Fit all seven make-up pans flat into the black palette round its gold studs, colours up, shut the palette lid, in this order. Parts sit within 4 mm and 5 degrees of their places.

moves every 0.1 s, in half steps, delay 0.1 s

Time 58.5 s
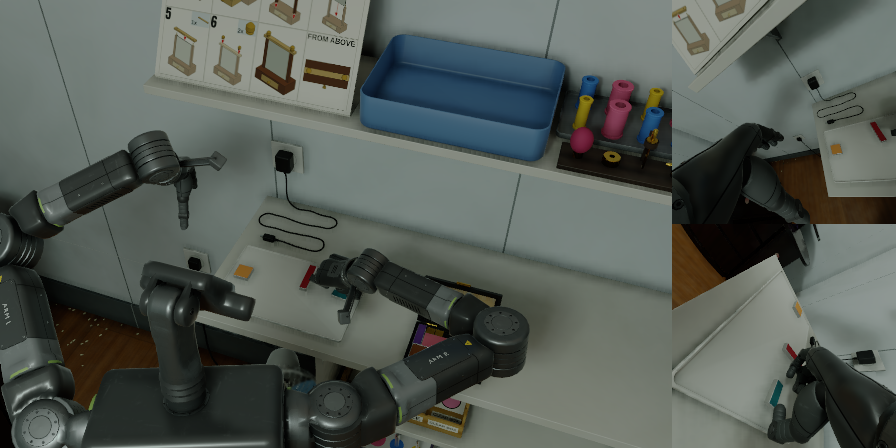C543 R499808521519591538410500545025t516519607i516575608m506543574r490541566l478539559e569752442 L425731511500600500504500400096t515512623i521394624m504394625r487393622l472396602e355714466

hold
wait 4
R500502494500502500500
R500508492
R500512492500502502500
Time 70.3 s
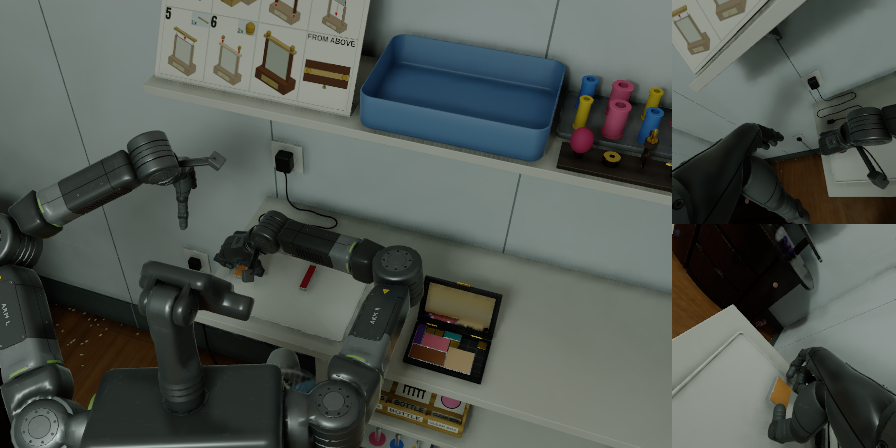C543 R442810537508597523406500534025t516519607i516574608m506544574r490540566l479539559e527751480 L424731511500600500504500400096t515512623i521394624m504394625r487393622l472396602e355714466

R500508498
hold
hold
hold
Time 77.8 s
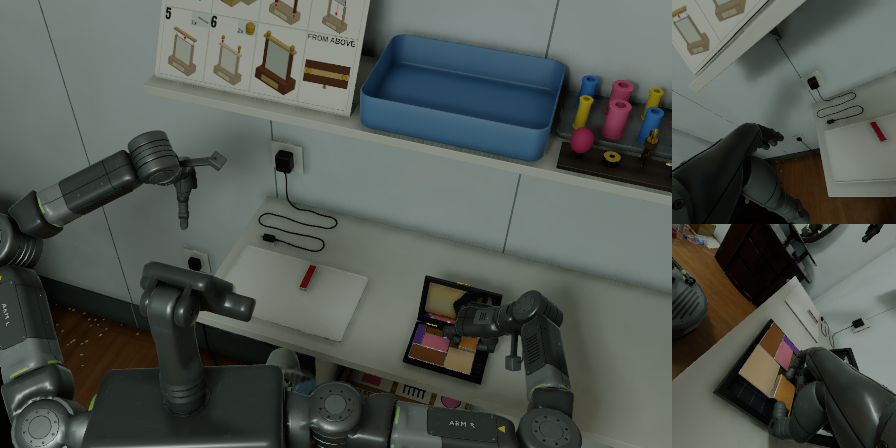C543 R567809483502597524407493535020t517522607i517570608m506545562r490543556l478542551e578753392 L425731511500600500504500400096t515512623i521394624m504394625r487393622l472396602e355714466

hold
R498498498
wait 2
Rt500503499i500496498
Rt499500500i500499500
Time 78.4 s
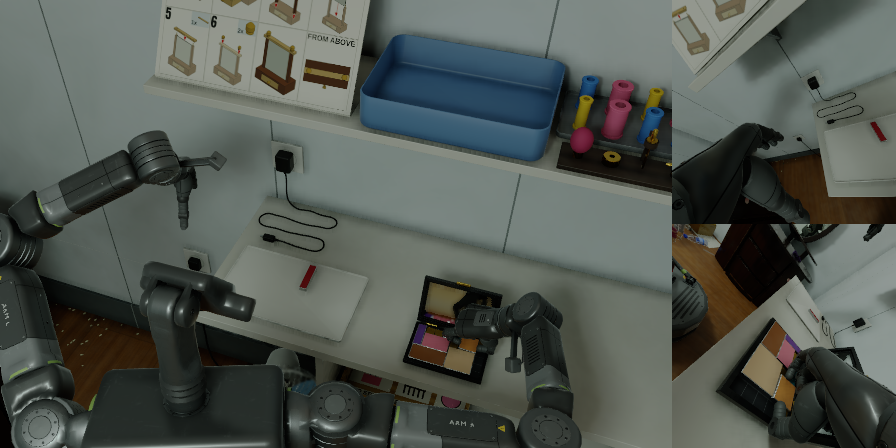C543 R567810483502597524407493535020t517522607i517570608m506545562r490543556l478542551e578753392 L425731511500600500504500400096t515512623i521394624m504394625r487393622l472396602e355714466

Rt500499500i500501500
Rt500498500i500502500
Rt500497500i500504500m500500501r500499501l500500501
Rt500499500m500499506r500498504l501498503
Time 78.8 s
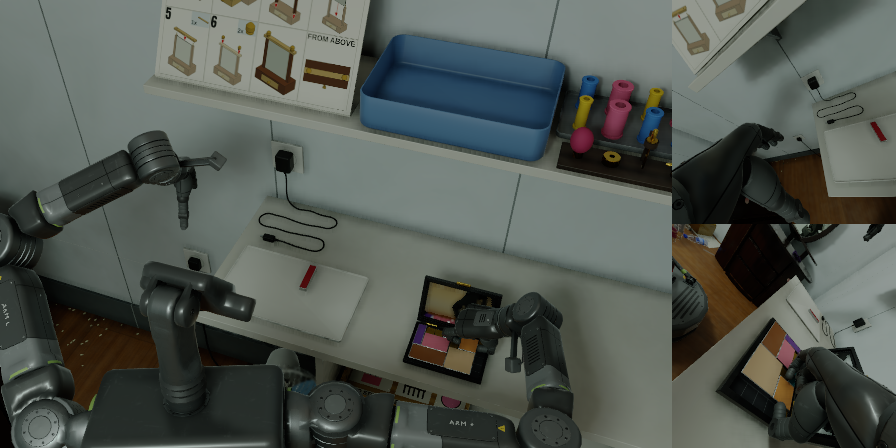C543 R567810483502597524407493535022t517521607i517571608m506545562r490543556l478542551e578753392 L425731511500600500504500400096t515512623i521394624m504394625r487393622l472396602e355714466

Rr500499503l500499503
Ri499500500m500500506r500498506l501498505
Rm500500506r500499504
Rm500500505r500500504l500500503
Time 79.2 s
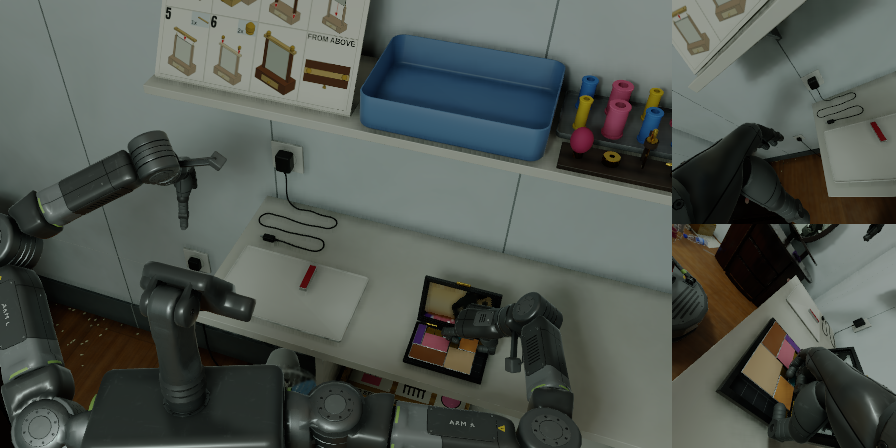C543 R567810483502597524407493535023t517520607i517574608m506544569r490541561l478540555e578753392 L425731511500600500504500400096t515512623i521394624m504394625r487393622l472396602e355714466

Rm500500504r500500503l500500502
Rm500500502l500500502
Rr500500502
R498494500r500500502
R498482500l501500501
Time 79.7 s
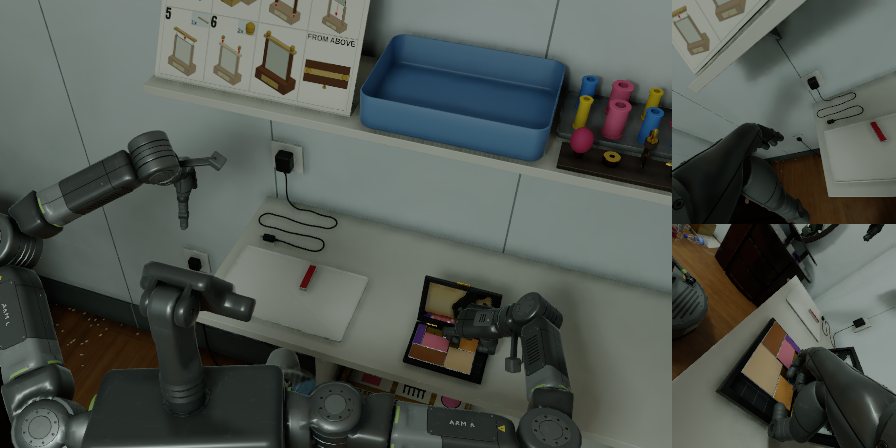C543 R567810483502597524407493535023t517520607i516573608m506544574r490541565l478539559e578753392 L425731511500600500504500400096t515512623i521394624m504394625r487393622l472396602e355714466

R494468500t500503500i500497500
R472460501498500500500t501505500i501495500
R444462503496500500500i501495500
R411470507494498500500i500495500
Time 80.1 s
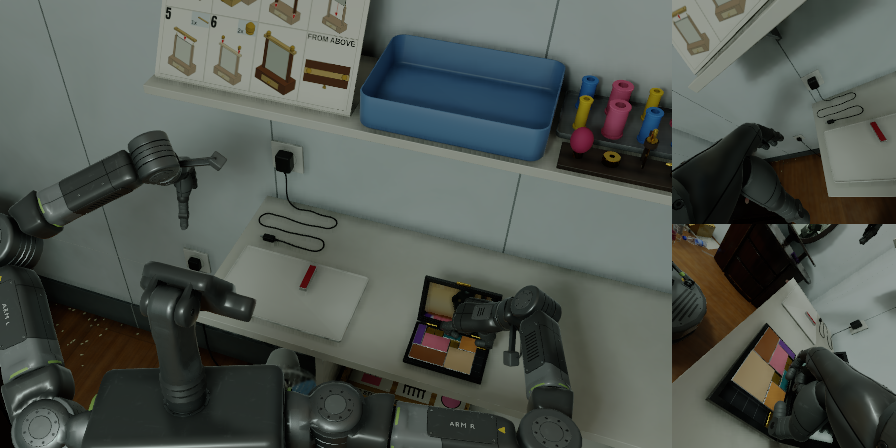C543 R565804483502597523407493535018t517524607i517570608m506544574r490541566l479539559e578753392 L425731511500600500504500400096t515512623i521394624m504394625r487393622l472396602e355714466

R389478512494498500500t500502500i500497500
R377484524492498500500
R376488534492498502500t500502500
R379492546492498502500t500500499i501497499r500500499
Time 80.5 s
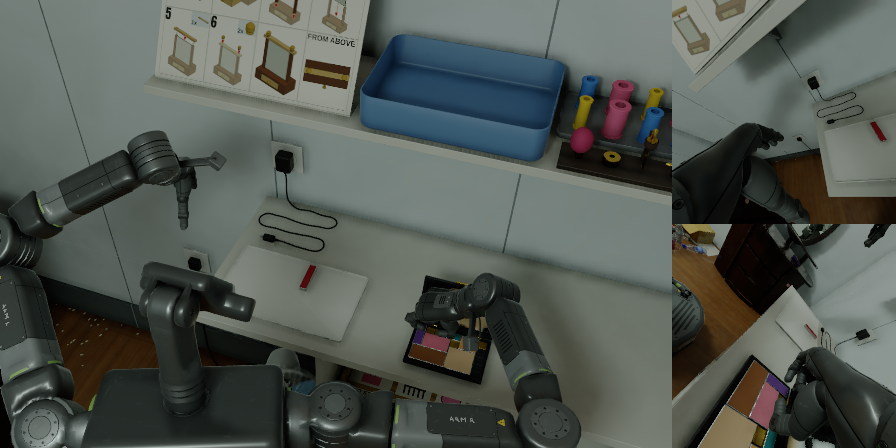C543 R544801487502598519406495534014t517526607i517566608m506544574r490541566l479539559e578752395 L425731511500600500504500400096t515512623i521394624m504394625r487393622l472396602e355714466

R381494552492498502500t500502498i501495498m500500498r500500497l500500498
R383496558492500502500t500499500i500499500m500500501r500499500l500499500
R385496560492500502500t500501500m500500501
R390498564494500502500m500500501l500500501
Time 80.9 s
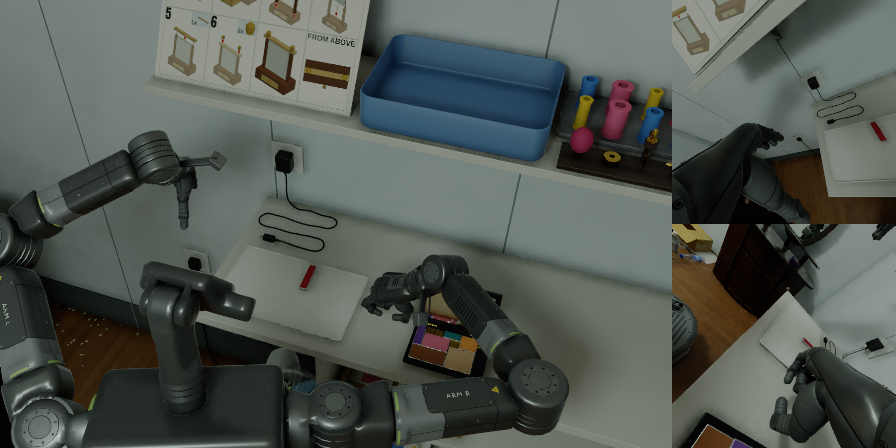C543 R522801497501599512406497534011t517527606i518564607m506543574r490540565l479539559e578751414 L425731511500600500504500400096t515512623i521394624m504394625r487393622l472396602e355714466

R390498566494498500500i500501500e464492622
R394502573492498500500e454488622
R398502577492498500500e444488619
R406508583492498502500e432496617
